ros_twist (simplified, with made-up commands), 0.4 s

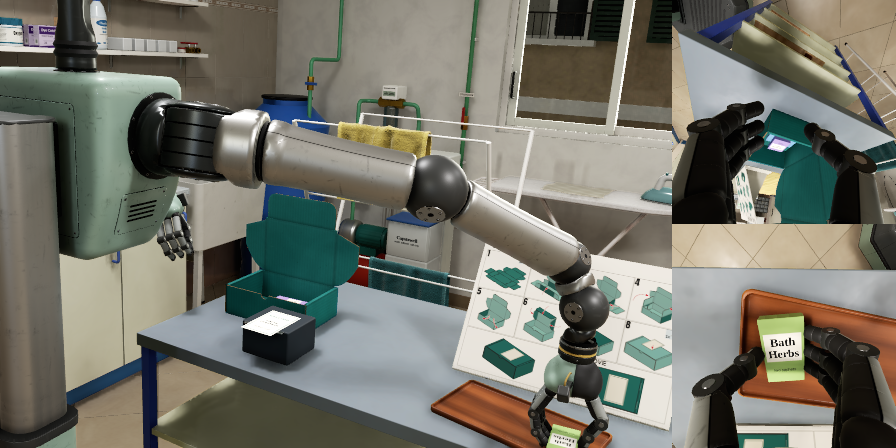R 386 -765 28, 0 0 -100, -5 100 0, 43, tips 0 -31 145, 23 30 146, 0 30 147, -23 30 147. L 544 200 146, 8 -39 -92, 94 34 -7, 45, tips 0 32 145, 23 -31 146, 0 -30 146, -23 -30 147. Base. Camera -708 -869 639, 86 44 -25, 47 -88 5

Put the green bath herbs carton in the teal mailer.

right_twist: {linear: {x: 0.013, y: 0.034, z: 0.109}, angular: {x: 0.00, y: 0.00, z: 0.00}}
right_gripper: {position: 0.028}
right_thumb: {thumb_x: 0.000, thumb_y: 0.000, thumb_z: 0.000}
right_index: {index_x: 0.000, index_y: 0.000, index_z: 0.000}
right_middle: {middle_x: 0.000, middle_y: 0.000, middle_z: 0.000}
right_ring: {ring_x: 0.000, ring_y: 0.000, ring_z: 0.000}
left_twist: {linear: {x: 0.000, y: 0.000, z: 0.000}, angular: {x: 0.00, y: 0.00, z: 0.00}}
left_gripper: {position: 0.045}
left_thumb: {thumb_x: 0.000, thumb_y: 0.000, thumb_z: 0.000}
left_index: {index_x: 0.000, index_y: 0.000, index_z: 0.000}
left_middle: {middle_x: 0.000, middle_y: 0.000, middle_z: 0.000}
left_ring: {ring_x: 0.000, ring_y: 0.000, ring_z: 0.000}
cmd_vel: {linear: {x: 0.000, y: 0.000}, angular: {z: 0.000}}
